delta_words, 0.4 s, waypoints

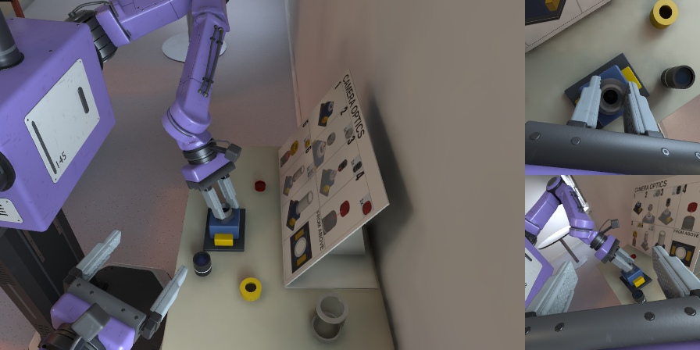R -147 475 314, 37 7 93, 89 26 -37, 94. L -62 666 574, 35 88 -32, -68 0 -73, 30. Camera 749, 2 70 71, 100 -3 0

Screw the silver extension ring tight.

R right 0 L down 1 tipaway 1 tipleft 1 open 15
